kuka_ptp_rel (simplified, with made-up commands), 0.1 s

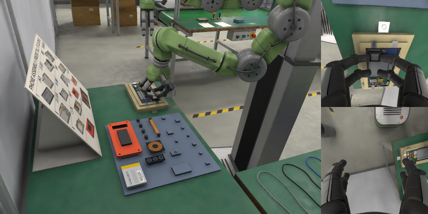R joints 6 -23 94 46 106 163 10, 472 -241 213, 0 0 -100, 0 100 0, 126, tips 18 -74 147, 18 74 147, -18 74 147, -18 -74 147. L joints -14 -7 23 93 144 124 -14, 462 72 29, 12 -16 -98, 97 24 8, 20, tips 18 18 131, 18 -18 130, -18 -14 129, -18 14 129. Torso joints 748. Camera 558 938 537, -12 -83 -54, -99 12 5

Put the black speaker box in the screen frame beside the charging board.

L: PTP_REL {A1 0.03, A2 -0.06, A3 -0.07, A4 0.02, A5 0.10, A6 -0.17, A7 0.05}
L: GRIP(5.3)
